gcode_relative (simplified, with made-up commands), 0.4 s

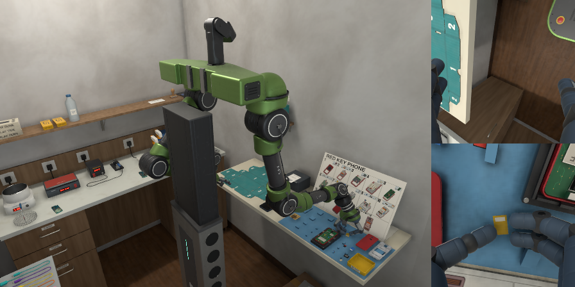R 522 -327 906, 0 -2 -100, -35 94 -2, 13, tips 0 -15 129, 12 15 131, -12 14 131. L 160 232 1010, 45 6 -89, -88 -13 -45, 126, tips 0 75 145, 12 -74 147, -12 -74 147. Base. Camera -588 -930 1931, 49 77 -41, 83 -56 -6

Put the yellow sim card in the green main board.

T1 G91 G1 X-0.5 Y0.4 Z-3.8 A0.0 B0.0 C0.5 S12.7
